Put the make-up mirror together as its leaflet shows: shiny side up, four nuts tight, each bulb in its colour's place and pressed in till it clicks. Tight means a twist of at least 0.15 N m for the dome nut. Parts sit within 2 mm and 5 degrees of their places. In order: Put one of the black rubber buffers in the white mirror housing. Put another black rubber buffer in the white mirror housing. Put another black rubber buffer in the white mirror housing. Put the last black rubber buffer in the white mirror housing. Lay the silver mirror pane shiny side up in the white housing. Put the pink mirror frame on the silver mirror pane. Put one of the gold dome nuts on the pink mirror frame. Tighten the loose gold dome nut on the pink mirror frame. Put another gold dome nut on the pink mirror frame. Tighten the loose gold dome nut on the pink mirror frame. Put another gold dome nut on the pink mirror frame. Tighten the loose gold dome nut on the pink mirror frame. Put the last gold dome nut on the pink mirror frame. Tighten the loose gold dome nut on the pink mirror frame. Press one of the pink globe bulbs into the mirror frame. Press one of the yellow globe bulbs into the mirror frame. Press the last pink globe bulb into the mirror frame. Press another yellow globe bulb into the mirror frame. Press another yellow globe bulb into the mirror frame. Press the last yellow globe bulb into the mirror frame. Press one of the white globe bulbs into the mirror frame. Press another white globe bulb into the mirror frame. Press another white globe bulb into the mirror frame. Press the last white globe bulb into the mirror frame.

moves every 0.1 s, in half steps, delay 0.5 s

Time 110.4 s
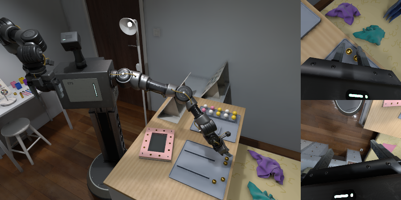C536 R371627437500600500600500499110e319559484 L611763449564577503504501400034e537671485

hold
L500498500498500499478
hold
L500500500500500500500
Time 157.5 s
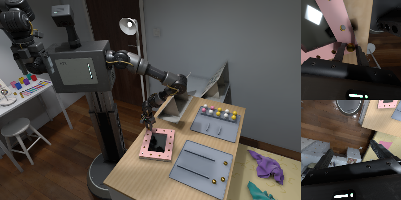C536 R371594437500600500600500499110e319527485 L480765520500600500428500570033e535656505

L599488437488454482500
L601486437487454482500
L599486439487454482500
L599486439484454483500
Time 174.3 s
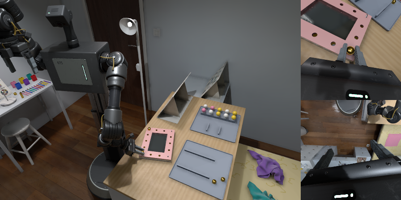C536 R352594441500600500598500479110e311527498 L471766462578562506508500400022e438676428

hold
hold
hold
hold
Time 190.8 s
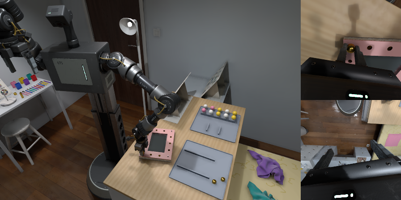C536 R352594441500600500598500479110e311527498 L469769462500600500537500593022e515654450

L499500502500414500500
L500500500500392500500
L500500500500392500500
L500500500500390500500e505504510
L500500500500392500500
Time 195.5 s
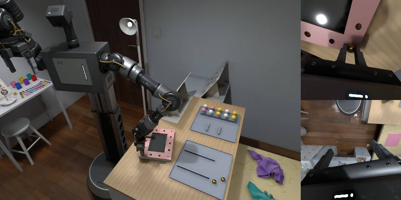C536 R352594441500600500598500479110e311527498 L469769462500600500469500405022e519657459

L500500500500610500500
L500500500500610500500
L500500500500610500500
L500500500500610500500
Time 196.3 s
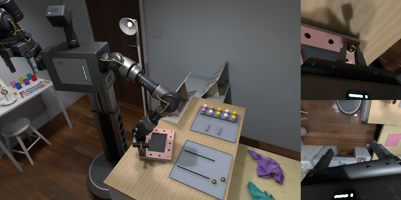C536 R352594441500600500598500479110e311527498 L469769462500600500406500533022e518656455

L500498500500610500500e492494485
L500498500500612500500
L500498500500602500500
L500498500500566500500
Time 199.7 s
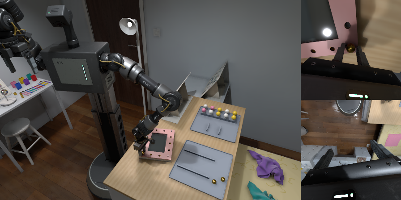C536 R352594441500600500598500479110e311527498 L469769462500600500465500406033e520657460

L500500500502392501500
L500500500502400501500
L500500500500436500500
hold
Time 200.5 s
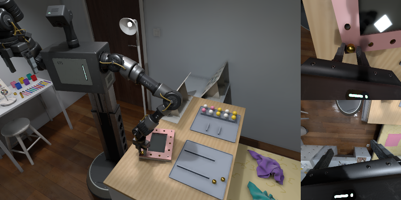C536 R352594441500600500598500479110e311527498 L469769462500600500588500452033e521659463

hold
hold
hold
hold
L500500500500546500500
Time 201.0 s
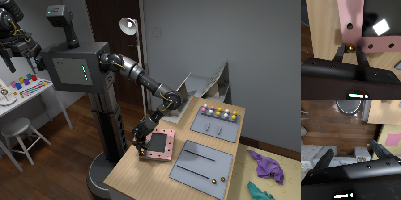C536 R352594441500600500598500479110e311527498 L469769462500600500590500456023e521659464

L500500500500594500500
L500500500500616500500e496494486
L500500500500616500500
L500500500500614500500
L500500500500616500500
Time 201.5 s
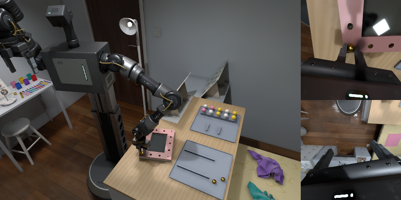C536 R352594441500600500598500479110e311527498 L469769462500600500584500446022e521659463

L500500500500616500500e496494484
L500500500500616500500
L500500500500614500500
L500500500499614502500
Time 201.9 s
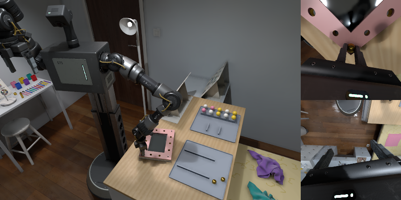C536 R352594441500600500598500479110e311527498 L469769462500600500526500404022e520658461

L500500500499616502500
L499500502498616499500e496494486
L500500500498616499500
L500500500500616500500
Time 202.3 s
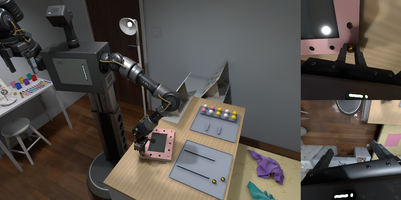C536 R352594441500600500598500479110e311527498 L469769462500600500438500421022e519657458

L500500500500616500500
L499500502500618500500
L499500502500616500500e492494483
L499500502500616500500
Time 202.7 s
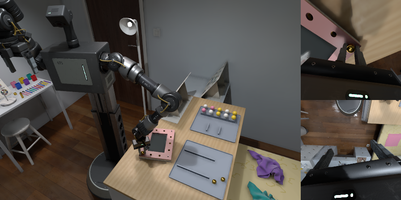C536 R352594441500600500598500479110e311527498 L469769462500600500401500483022e518656457

L500500500500616500500
L500500500500614500500
L500500500500614500500
L500500500500608500500e490494483
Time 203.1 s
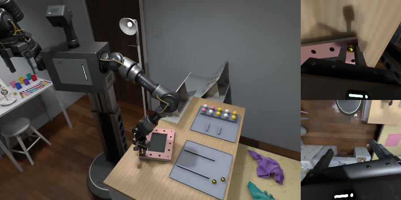C536 R352594441500600500598500479110e311527498 L469769462500600500428500570022e517655454

L500498500500570500500
L500498500500528500514
L500498500500504500511
hold
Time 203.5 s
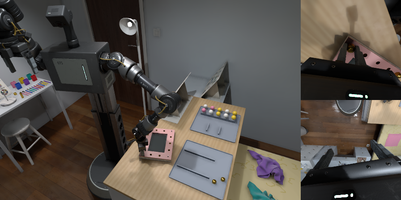C536 R352594441500600500598500479110e311527498 L469769462500600500493500600022e516654452

hold
hold
hold
hold
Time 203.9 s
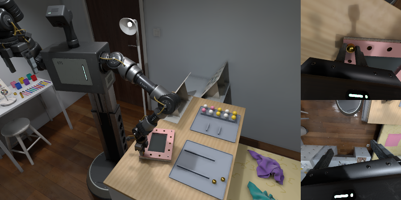C536 R352594441500600500598500479110e311527498 L469769462500600500534500594036e515653449

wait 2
L499500502500458500500
L499500502500414500500
L499500502500394500500
L500500500500392500500
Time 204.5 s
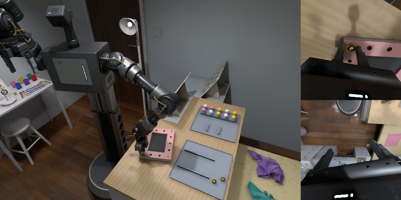C536 R352594441500600500598500479110e311527498 L469769462500600500534500594033e515653449

L500500500500390500500e504504507
L502500501500390500500
L500500500500392500500
L500500500500392500500
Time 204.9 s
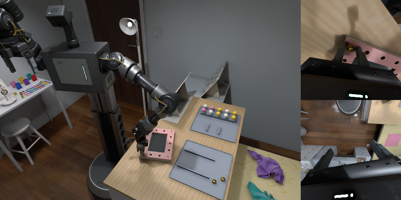C536 R352594441500600500598500479110e311527498 L469769462500600500486500599033e516654452

L498500499500394500500
L500500500500392500500
L500500500502392501500e502502507
L500500500502392501500
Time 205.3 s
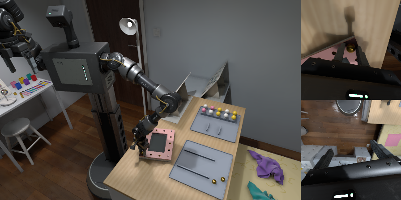C536 R352594441500600500598500479110e311527499 L469769462500600500419500559033e518655454

L498500499500392500500
L500500500500390500500
L500498500500390500500
L500498500500392500500e501502504
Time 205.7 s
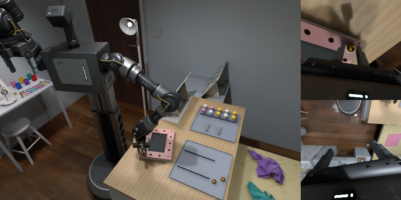C536 R352594441500600500598500479110e311527499 L469769462500600500401500485033e519656457

L500500500500394500500
L500500500500392500500
L499500502502390501500
L499500502502392501500
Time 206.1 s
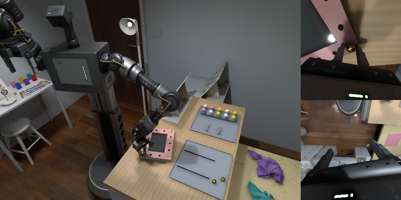C536 R352594441500600500598500479110e311527498 L469769462499600500441500419033e520657459

L500500500500392500500
L500500500500392500500e500504506
L498500499500392500500
L498500499500400500500
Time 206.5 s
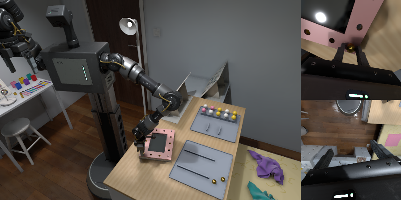C536 R352594441500600500598500479110e311527498 L469769462500600500515500401033e520658461

L500500500500434500500
hold
hold
hold
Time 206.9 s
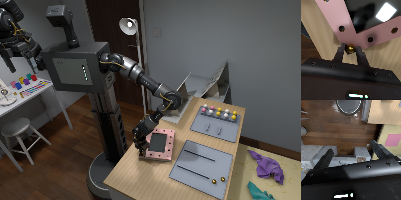C536 R352594441500600500598500479110e311527498 L469769462500600500580500440033e521659463

L500500500500500500479
hold
hold
hold
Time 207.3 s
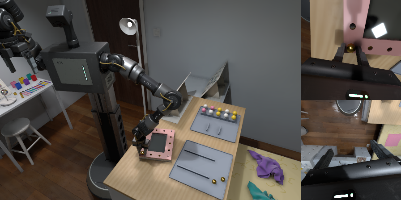C536 R352594441500600500598500479110e311527498 L469769462500600500594500466033e521659464

hold
hold
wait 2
L500498500500544500500
L500498500500588500500
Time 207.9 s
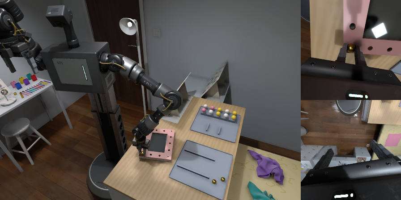C536 R352594441500600500598500479110e311527498 L469769462500600500594500466022e521659464

L500498500500606500500e496494486
L500498500500608500500
L500498500500608500500
L500498500500608500500
L500498500500608500500
L500498500498608499500e494494484
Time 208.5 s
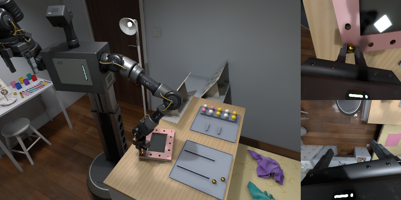C536 R352594441500600500598500479110e311527498 L469769462500600500573500432022e521659463

L500498500498608499500
L500498500498610499500
L500498500500610500500
L500498500500608500500
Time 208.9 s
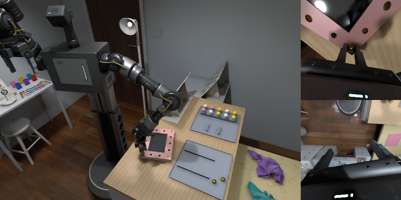C536 R352594441500600500598500479110e311527498 L469769462499600500514500401022e520658461

L500498500498606499500
L500498500498608499500e496492486
L500498500500608500500
L499498502500608500500
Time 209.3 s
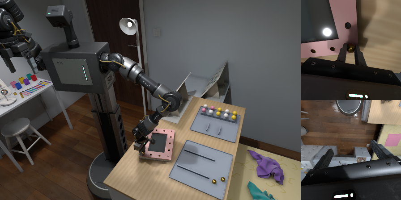C536 R352594441500600500598500479110e311527499 L469769462500600500440500420022e519657459

L500498500500608500500
L500498500500608500500
L500498500500608500500
L500498500500610500500e494492484
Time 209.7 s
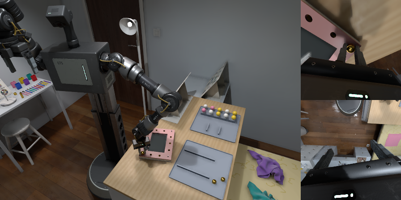C536 R352594441500600500598500479110e311527498 L469769462500600500400500496022e518656456

L500498500500606500500
L500498500500608500500
L500498500500610500500
L500498500500604500500e492494485
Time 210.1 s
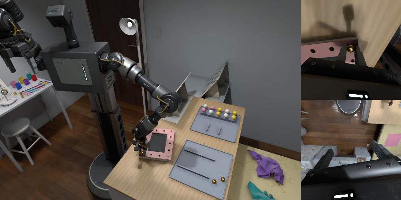C536 R352594441500600500598500479110e311527498 L469769462500600500426500567022e517655454

L500498500500566500500
L499498502500526500500
hold
hold
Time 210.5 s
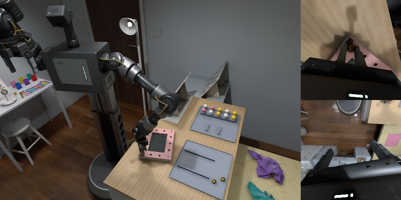C536 R352594441500600500598500479110e311527498 L469769462500600500494500600024e516654451

hold
hold
hold
hold
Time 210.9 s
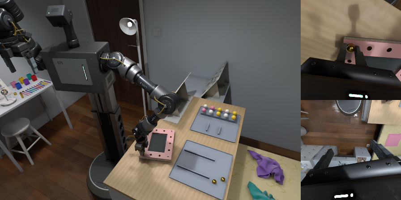C536 R352594441500600500598500479110e311527498 L469769462500600500533500594024e515654450

hold
L499498502500500500515
L499498502500500500509
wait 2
L500486500
L500464500
L510448493499490498500
L530444484499474496500
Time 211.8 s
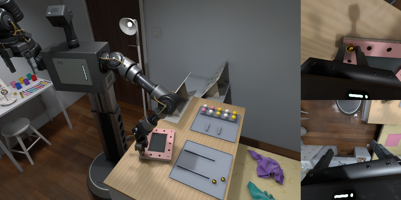C536 R352594441500600500598500479110e311527498 L469769462500600500533500594032e515654450

L556452472496454491503
L579470462493434488500
L591482457492422485500
L597486453488420484500
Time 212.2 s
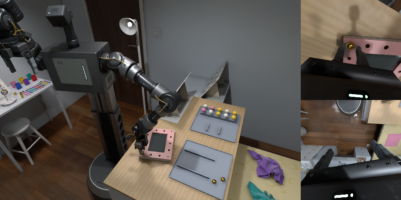C536 R352594441500600500598500479110e311527498 L470762462500600500531500595032e518649451

L599486453485418485500e519468520
L597486453483420487500
L595486452481420486500
L596486455479420486500
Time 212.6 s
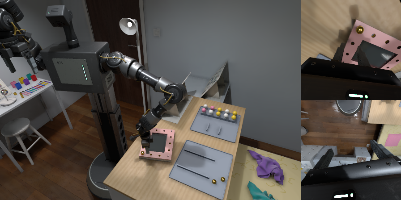C536 R352594441500600500598500479110e311527498 L485755455509600498488503599035e525640456

L597484453475420487500
L597484453473422486500
L596484455470422487500
L597484453468422489500
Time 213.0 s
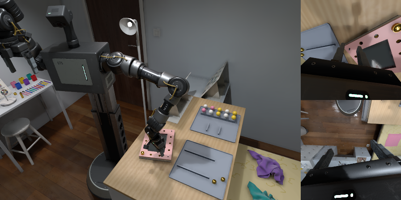C536 R352594441500600500598500479110e311527499 L505752445521598495437518575035e528634461

L597484453465424490500
L594484454463426490500
L596484455460428488500
L597484453457428490500
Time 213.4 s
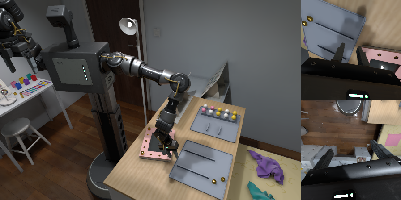C536 R352594441500600500598500479110e311527499 L523749436532594493411532532035e530632463

L595484452457430492500e493506488
L595484452455430491500e489510480
L592484454453434491500e487514480
L592484455452436493500
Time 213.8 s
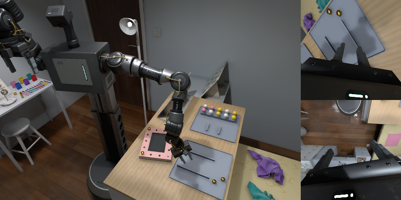C536 R352594441500600500598500479110e311527499 L543746426543590490413539471035e531631464

L577486462456446494500
L561488469464458494500
L537492481478476496500
L515496490490490499500
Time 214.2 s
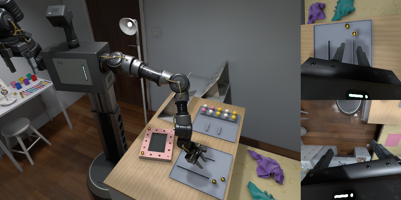C536 R352594441500600500598500479110e311527499 L564743416554583488443526422035e529633462

hold
hold
hold
hold
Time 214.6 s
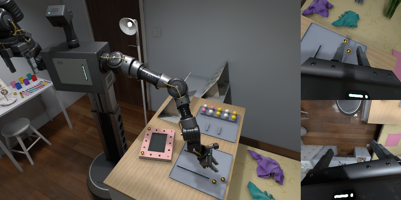C536 R352594441500600500598500479110e311527498 L579740409563577486477501403035e526638458

hold
L500500500
hold
L498500499
hold
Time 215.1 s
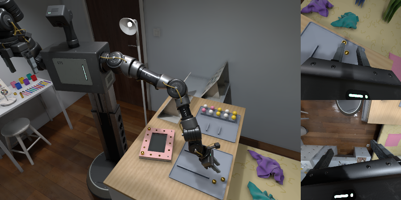C536 R352594441500600500598500479110e311527498 L580740408562577485478500403035e526638458

hold
L500502500
R500510500e500510500 L500510500e499510498
R500526500e500526500 L500524500e499526498
R498542499e498540499 L500540500e499540498
R498552499e495546496 L500552500e497550497
R500550500e495546496 L500550500e497550497
R499546502e498544499 L500544500e498546499
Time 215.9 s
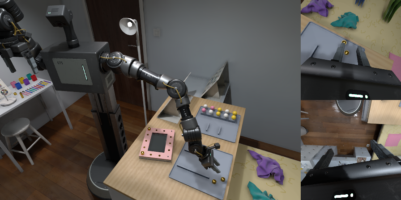C536 R352595441500600500598500479110e311527498 L580741408562577485478500403035e526639457

R499542502e500542500 L500540500e500542500
R499534502e505540504 L500534500e503536503
R500518500e509530507 L500518500e505524504
L500504500
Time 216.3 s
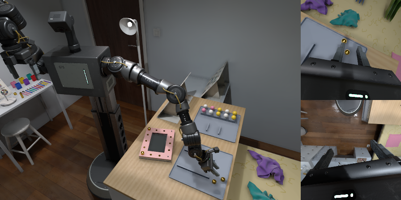C536 R352605441500600500598500479110e310536498 L580751408562577486478500403035e525649457

hold
hold
R498502501
hold
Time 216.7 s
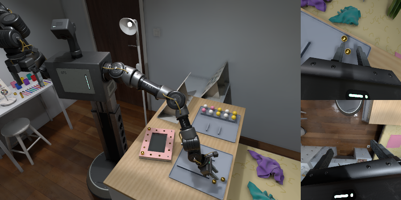C536 R352612441500600500598500479110e311544498 L580758408562577485477500403035e526656457

L499514502
L499532502501498498500
L497550503
L498560501
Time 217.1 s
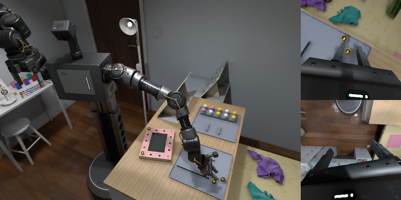C536 R352612441500600500598500479110e311545498 L580758408562577485478500403035e526656457

L498556501
L498546499
L500526500
L499510502
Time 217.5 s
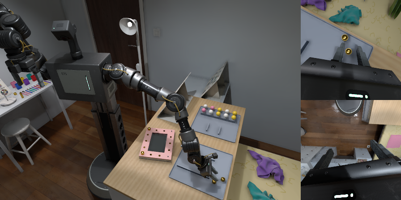C536 R352612441500600500598500479110e311545498 L580764408563576486478500402035e523661455

L499500502
L498500499500500500477
hold
hold
